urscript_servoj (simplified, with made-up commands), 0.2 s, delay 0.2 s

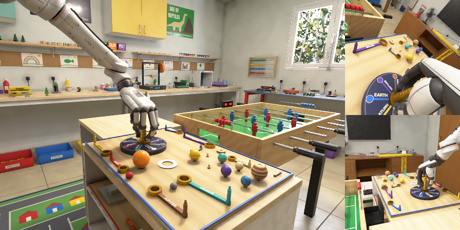R joints -18 32 95 -63 71 93, 661 56 844, -1 1 -100, 35 -94 -1, 33, tips 21 40 177, 34 93 178, 9 94 178, -14 57 93, -31 56 84. Torso joints 452. Base. Camera 292 -677 1101, 56 80 -21, 82 -57 2
servoj([-0.3148, 0.5614, 1.6642, -1.0982, 1.2321, 1.6227])
rq_move(194)
set_thumb([0.021, 0.040, 0.177])
set_index([0.034, 0.093, 0.178])
set_middle([0.009, 0.094, 0.178])
set_ring([-0.014, 0.057, 0.093])
set_little([-0.031, 0.056, 0.084])
set_torso([0.452])
set_base([0.000, 0.000, 0.0000])

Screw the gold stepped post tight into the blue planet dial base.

servoj([-0.2182, 0.3726, 1.9617, -1.1266, 0.5813, 1.3789])
rq_move(193)
set_thumb([0.022, 0.040, 0.177])
set_index([0.034, 0.094, 0.178])
set_ring([-0.014, 0.057, 0.094])
set_little([-0.030, 0.056, 0.084])
set_base([0.000, 0.000, 0.0001])
